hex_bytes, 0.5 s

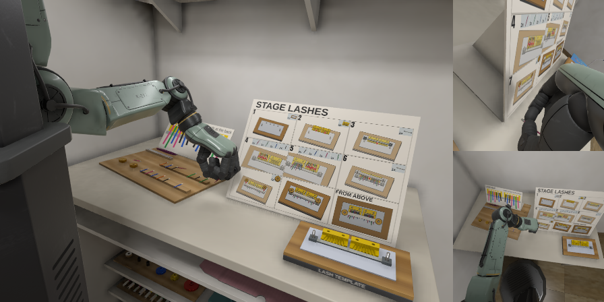R -10 322 704, 2 100 0, 96 -2 -29, 0, tips 22 48 129, 25 63 131, 8 52 80, -14 50 71. Base. Camera 384, 1 32 95, 100 -3 0

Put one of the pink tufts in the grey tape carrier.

515E538378017D7BABFFF800800800800800800800800800800800800800800800
